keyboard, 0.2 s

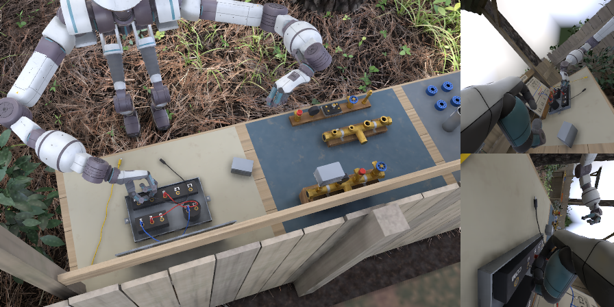R -219 1643 610, 56 53 -64, 74 4 67, 0, tips 25 43 134, 28 68 136, 9 56 79. L 265 1410 920, -27 87 -42, 67 49 57, 13, tips 24 -35 133, 26 -81 135, 8 -54 93. Base. Camera 1701, 6 89 45, 100 -6 0

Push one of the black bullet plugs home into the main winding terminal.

R> r5 w1 thumb -1 -2 1 index -1 2 2
